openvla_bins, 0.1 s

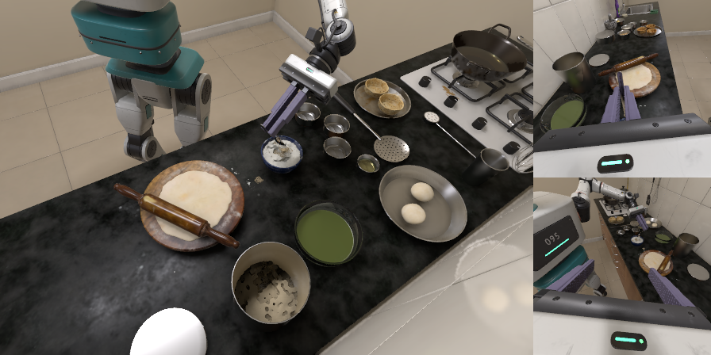R -514 -301 503, 78 20 59, 11 89 -45, 128. L 8 -112 657, -62 79 4, -74 -59 33, 10. Camera 671, 7 -55 -83

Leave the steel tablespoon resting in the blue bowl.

128 128 128 128 128 128 255 125 133 130 140 137 123 1
